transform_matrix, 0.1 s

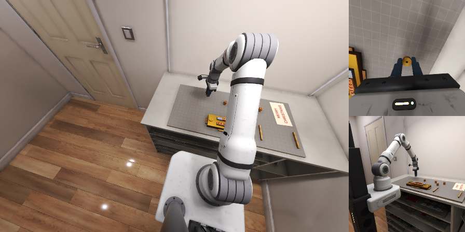R 646 84 928, 0 0 -100, 95 32 0, 25. Base. Camera -9 168 1574, 52 14 -84, 26 -97 0
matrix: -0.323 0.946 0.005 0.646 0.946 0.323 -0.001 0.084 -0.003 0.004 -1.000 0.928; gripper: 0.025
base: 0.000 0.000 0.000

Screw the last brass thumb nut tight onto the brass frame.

matrix: -0.369 0.930 0.005 0.614 0.930 0.369 -0.001 0.040 -0.003 0.004 -1.000 0.934; gripper: 0.000
